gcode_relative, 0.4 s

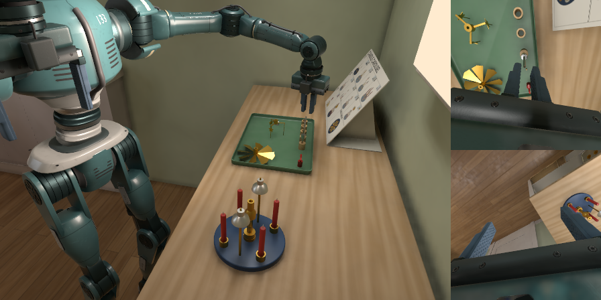R 362 -229 404, 0 0 -100, 0 100 0, 110. L 505 520 165, 0 13 -99, 100 -3 0, 17. Base. Camera 815 -423 598, -48 70 -53, 83 56 -1

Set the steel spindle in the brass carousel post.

T2 G91 G1 X-1.9 Y-0.3 Z-35.8 A-0.2 B-0.5 C0.0 S17.4
